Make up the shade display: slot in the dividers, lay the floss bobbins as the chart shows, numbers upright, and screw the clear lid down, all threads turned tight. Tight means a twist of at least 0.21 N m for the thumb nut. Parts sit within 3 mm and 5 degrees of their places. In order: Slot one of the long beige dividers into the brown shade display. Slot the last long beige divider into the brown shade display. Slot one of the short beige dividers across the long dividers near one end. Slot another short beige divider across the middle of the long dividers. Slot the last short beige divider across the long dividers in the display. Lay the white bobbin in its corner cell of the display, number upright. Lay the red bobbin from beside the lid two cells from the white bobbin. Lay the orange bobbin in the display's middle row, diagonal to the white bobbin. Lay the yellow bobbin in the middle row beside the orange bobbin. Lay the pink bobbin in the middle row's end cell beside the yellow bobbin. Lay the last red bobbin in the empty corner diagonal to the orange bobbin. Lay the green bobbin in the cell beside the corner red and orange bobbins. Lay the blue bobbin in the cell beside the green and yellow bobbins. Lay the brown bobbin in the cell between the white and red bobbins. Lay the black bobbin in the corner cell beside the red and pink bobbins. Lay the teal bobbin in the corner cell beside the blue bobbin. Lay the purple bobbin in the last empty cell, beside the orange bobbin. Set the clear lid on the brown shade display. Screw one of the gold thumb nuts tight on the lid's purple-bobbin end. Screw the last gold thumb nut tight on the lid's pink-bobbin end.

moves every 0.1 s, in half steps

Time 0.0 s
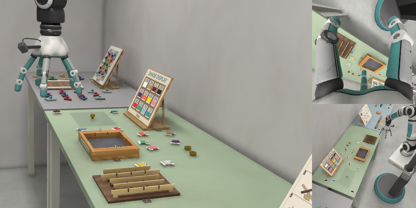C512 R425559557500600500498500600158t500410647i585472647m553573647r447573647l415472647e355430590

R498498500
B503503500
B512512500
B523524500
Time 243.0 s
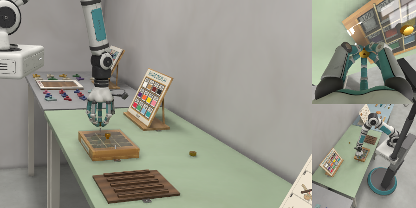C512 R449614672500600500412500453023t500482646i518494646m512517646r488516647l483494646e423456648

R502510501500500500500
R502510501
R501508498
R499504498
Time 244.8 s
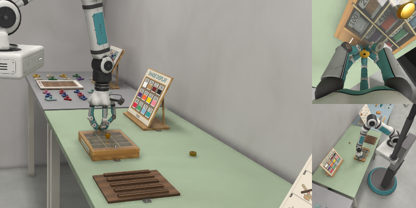C512 R450618672500600500400500503023t500482646i518494646m513516646r489517646l483495646e425459650

R499498498500606500500
R499498498500606500500
R499498498500606500500
R497498497500606500500
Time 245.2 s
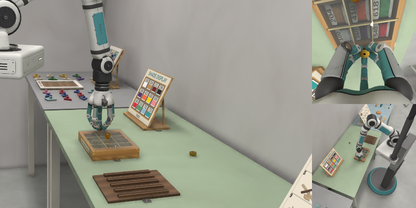C512 R450618672500600500431500573023t500482646i518494646m513516646r489517646l483495646e425459650

R497498497500608500500
R497498497500608500500
R497498497500606500500i491506495r506486492l510501495
R497498497500606500500
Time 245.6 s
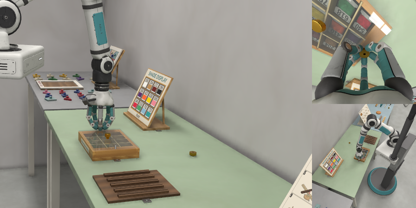C512 R450618672500600500494500600023t500482646i518494646m513516646r489516646l483495646e425459650

R496498499500606500500
R496498499500606500500
R496498499500606500500
R498498499500606500500
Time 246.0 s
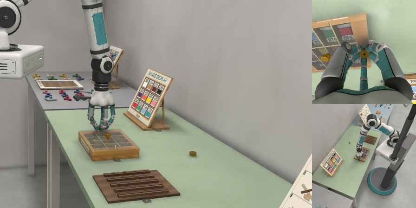C512 R450618672500600500566500575023t500482647i518494646m512516646r488516646l483494646e425459650

R498498499500606500500
R498498499501606498500
R498498499501606498500
R498496499500606500500t501511494i491504495m494491495r508488492l510503495
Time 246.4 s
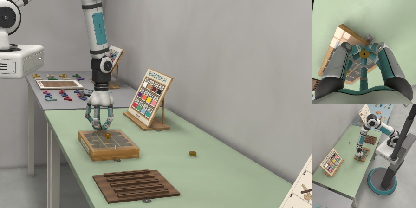C512 R449618672500600500600500496023t500482647i518494646m512516646r488516646l483494646e425459650

R498498499502608501500
R498498499501608498500
R500496500500606500500
R500498500500606500500
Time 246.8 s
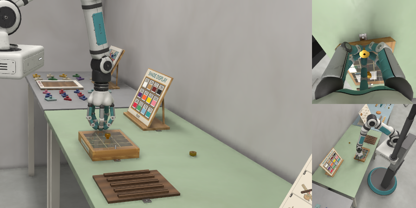C512 R449618672500600500568500426023t500482646i518494646m512516646r488516646l483495646e425459650

R500498500500606500500
R500496500501606498500
R500498500501606498500
R500498500500606500500
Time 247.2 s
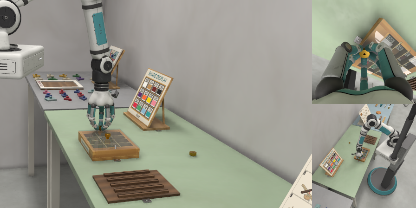C512 R450618673500600500495500400023t500482646i518494646m512516646r488517646l483495646e425459650

R501496498500592500500
R501496498500570500500
R499498498500542500500
R499498498501518498500
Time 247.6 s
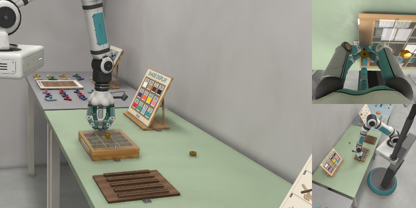C512 R450618673500600500445500416023t500482646i518494646m512517646r488517646l483495646e425460650

hold
hold
R499496498500496500500t501509495i493504497m494491495r507487493l509501496
R499498496500494500500t500504498i497502498m497496498r503494497l504501498
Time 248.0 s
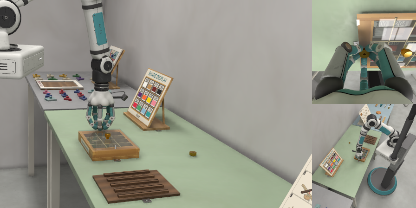C512 R450618673500600500444500417023t500482646i518494646m512517646r488517646l483495646e425459650

R499498496500492500500t500500499i500500499m501500500r500501500l500501500
R499498498500488500500t500499500i501500500l499500500
R499498498500470500500i501500500m501501500r500501500
R497498497500448500500l499500500
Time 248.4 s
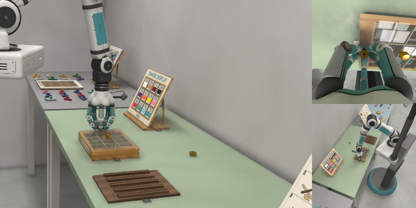C512 R450618673500600500455500410027t500480646i519494646m513518647r487518647l481494647e425459650

R497498497500422500500t500498500i502499500m501501500r499501500l498500500
R497498497500402500500t500494500i505498500m503504500r497504500l494499499
R499498498500394500500i505498500m503503500r497503500l494499499
R499498498500392500500m502502500r498502500
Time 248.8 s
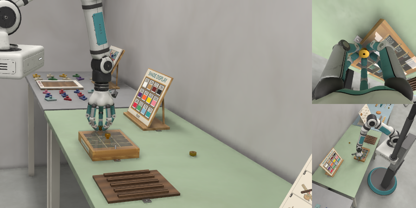C512 R450618672500600500521500402034t500476646i523493646m515521647r485520647l477493646e425459650

R499498498500392500500l498499501
R499498498500392500500
R499498498500392500500
R499498498500392500500l501500500
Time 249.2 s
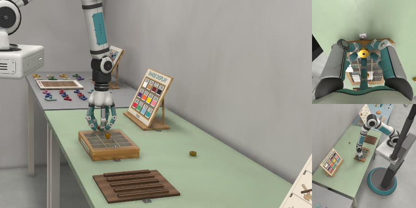C512 R450618672500600500585500447036t500474646i525492646m515521647r485521647l475492647e425459650

R499498498500392500500
R498498499500394500500
R498498499500394500500
R499498498500392500500
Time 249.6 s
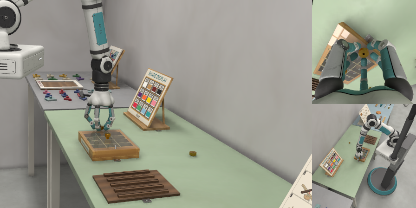C512 R450618672500600500597500523036t500474646i525492646m515521647r485521647l475492647e425459650

R499498498500392500500
R499498498500392500500
R498498499500392500500
R499498498500392500500
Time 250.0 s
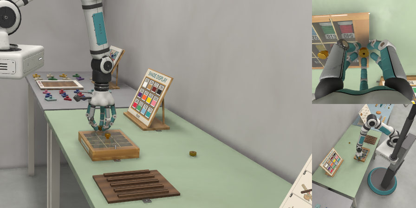C512 R450618672500600500551500586036t500474646i525492646m515521647r485521647l475492647e425459650

R499498498500392500500
R497498497500392500500
R497498497500392500500
R499498498500392500500
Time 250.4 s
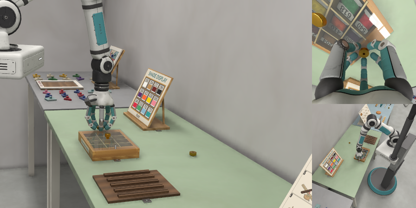C512 R450618672500600500473500596036t500474646i525492646m515521647r485521647l475492647e425459650

R498498499500392500500
R498498499500392500500
R499498498500392500500
R499498498501392498500
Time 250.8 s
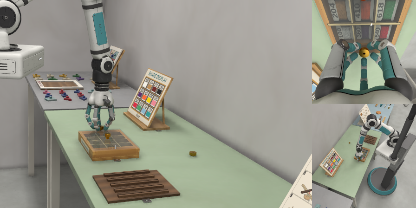C512 R450618673500600500417500556036t500474646i525492646m515521647r485521647l475492647e425459650

R499498498501392498500
R497498497500392500500
R499498498500404500500
R499498498500424500500
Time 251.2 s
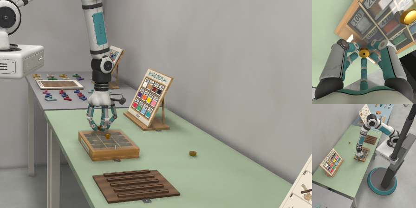C512 R450618672500600500404500473036t500474646i525492646m515521647r485521647l475492647e425459650

R499498498500452500500
hold
hold
Rm500499500l501500500
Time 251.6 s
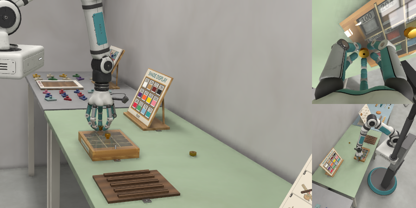C512 R450618672500600500412500453036t500474646i525492646m515521647r485521647l475492647e425459650

R498498499500502500500t500504500i497501501m497497500r502497500l504501500
R498498499500506500500t500505500i496501501m497496500r503496500l505502500
R499498498500508500500t500505500i496501500m497496500r503496500l505502500
R499498498500512500500t500505500i494502500m497495500r503496500l506502500
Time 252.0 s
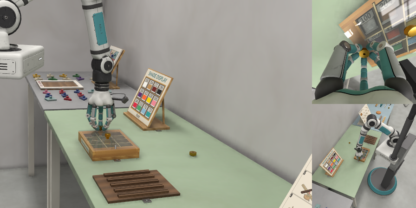C512 R450618672500600499410500456028t500479647i522493647m513518647r487518647l479493647e425459650

R499498498500530500500t500505500i494502500m497495500r503496500l506502500
R499498498502552501500t500501500m499499499r503496500l502500499
R499500498501578498500t500502499i497501499m497497498r501498499l504501498
R499500498500598500500t500505497i493502496m494493495r504494496l508502496
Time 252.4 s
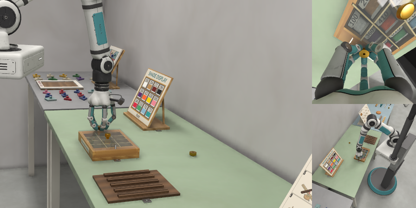C512 R450618672500600500400500492025t500480647i518494648m513517647r489517648l481494647e425459650

R498500499500606500500t500509496i489503494m491489494r506490494l513504494
R498500499500608500500t500510495i487504492m490488492r507489493l514505492
R498498499500608500500l513504493
R498498499500608500500
